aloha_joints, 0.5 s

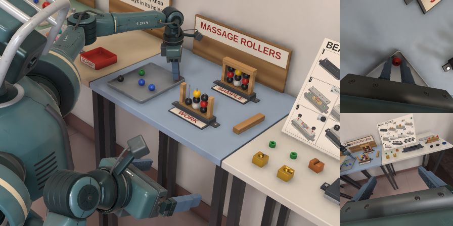R joints 50 58 -6 141 -91 76 23, 374 -157 274, 62 66 -42, 73 -68 0, 110. L joints -47 92 46 64 -85 83 -26, 364 683 26, 11 0 -99, -2 -100 0, 22. Torso joints 277. Base. Camera 385 -776 820, -2 84 -55, 100 5 4
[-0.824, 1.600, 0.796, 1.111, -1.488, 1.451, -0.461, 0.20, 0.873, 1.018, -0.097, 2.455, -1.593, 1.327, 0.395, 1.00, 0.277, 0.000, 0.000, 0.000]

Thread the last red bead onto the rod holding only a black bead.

[-0.724, 1.598, 0.849, 1.167, -1.548, 1.592, -0.464, 0.00, 0.871, 1.018, -0.096, 2.455, -1.592, 1.326, 0.394, 1.00, 0.277, 0.000, 0.000, 0.000]
